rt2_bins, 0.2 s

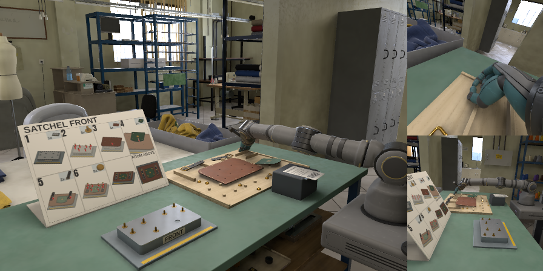R 741 -152 12, 53 -3 -85, 6 -100 7, 0, tips 15 32 90, 16 46 92, 5 37 57. Base. Camera -171 975 450, 70 -67 -24, -69 -72 -1

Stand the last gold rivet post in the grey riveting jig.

0 128 129 134 128 128 128 255 128 128 128 128 128 128 128 128 128 128 128 128
